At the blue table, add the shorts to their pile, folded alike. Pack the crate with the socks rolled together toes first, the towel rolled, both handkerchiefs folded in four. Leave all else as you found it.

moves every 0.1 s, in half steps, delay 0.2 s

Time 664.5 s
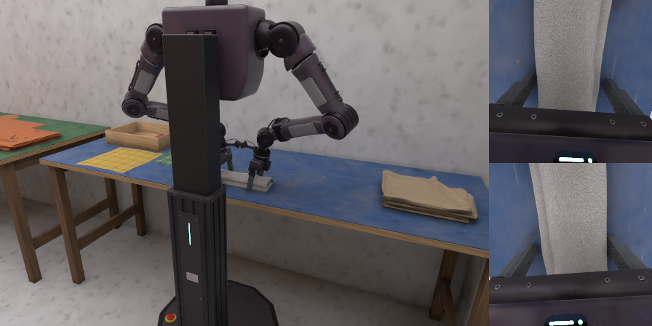C521 R511642571482598511539497592104e576558506 L480642583519598494461502408104e389559583

R496502492505500497497 L498500493508500496497
R495502491507500498500 L496500489507500498500
R496500492507500498497 L496500489505500497497
R496502492
R497504495501500498497 L498502496501500498497
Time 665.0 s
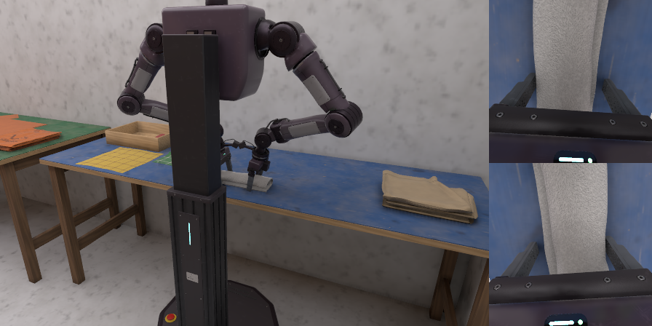C521 R510641569484597517539491591094e578556504 L480641582522598500461509408095e385556583

hold
R498504499500500500497 L500502500500500500497
hold
R500502500502500501497 L500502500500500500497
hold
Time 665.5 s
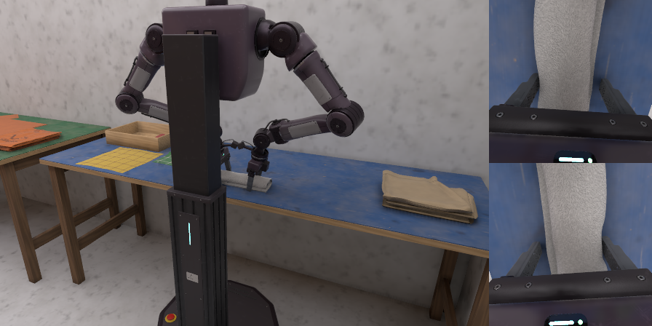C521 R510641569485597517539490592088e578556504 L480641581523597500461510409089e385556583

R500502500501500498497 L500502500500500500497
hold
R498502499500500500497 L500502497501500498497
hold
R498502499500500500497 L500502497500500500497
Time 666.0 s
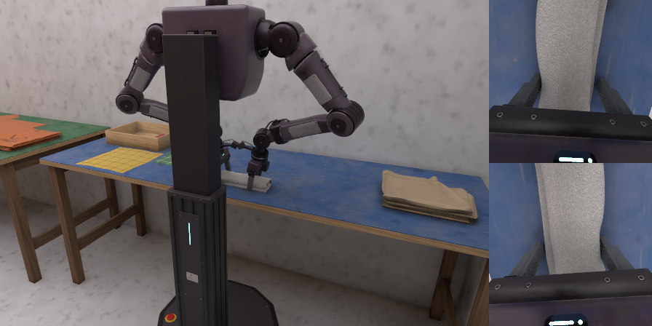C521 R510641569485597518539489592079e579556504 L480641582523597500461510409080e385556583

hold
R500502500500500500497 L500502500502500501497
hold
R498502499500500500497 L498502499500500500497
hold
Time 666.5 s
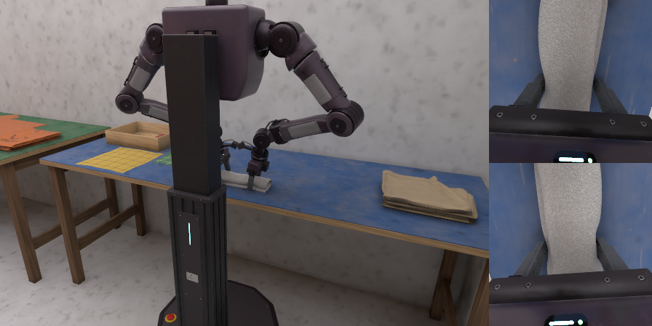C521 R510641569485597518539490592074e578556504 L480641581523597501461510409074e385556583

R500502497500500500497 L498502499500500500497
hold
R501502498500500500497 L500502500500500500497
hold
R498502499500500500497 L498502499500500500497
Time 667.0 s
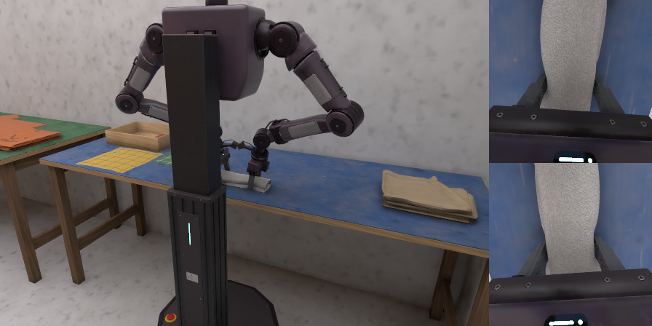C521 R510641569485597517539490592065e578556504 L480641581523597501461510409065e385556583

hold
L500502497
hold
R498502499502500501497 L498502499500500500497
R500502497502500501496 L498502499500500500496
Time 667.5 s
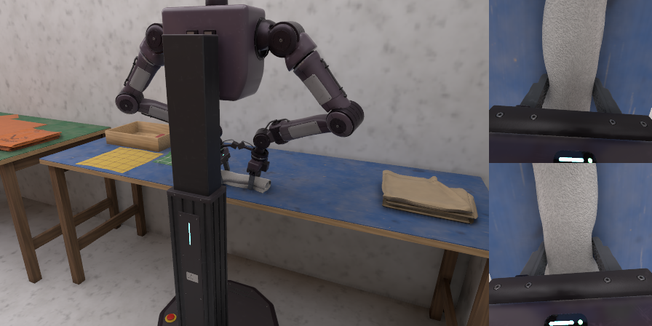C521 R510641569485597517539490592062e578556504 L480641581523597501461510409062e385556583

R500502497 L500502497
R500502497498500499497 L500502497500500500497
hold
hold
hold
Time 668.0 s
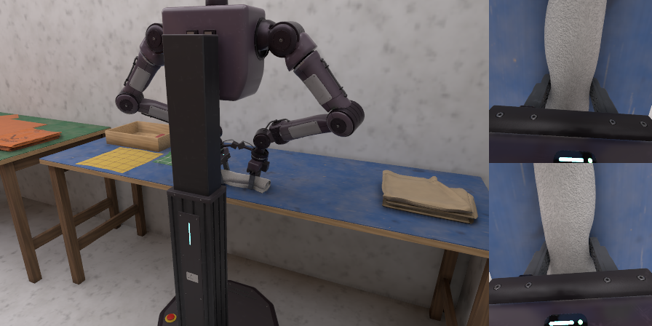C521 R510641569485597517539490592055e579556504 L479641581523597501461510409055e385556583

R498502499500500500497 L498502499500500500497
R498502499500500500508 L498502499500500500508
R500502497500500500497 L500502497500500500497
hold
hold
R498502499501500498508 L498502499500500500508
